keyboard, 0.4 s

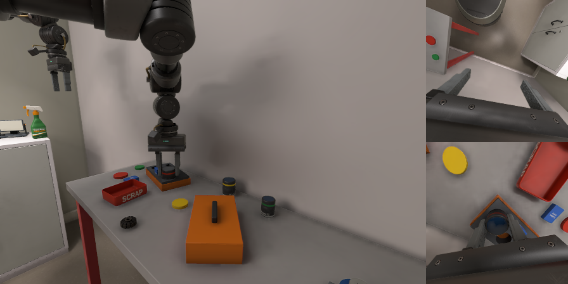R -142 241 624, 0 100 0, -100 0 -3, 44. L -651 -27 903, 0 100 0, -82 0 57, 110. Base. Camera 289, 0 22 98, 100 -1 0

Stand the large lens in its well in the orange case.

R> f1 z10
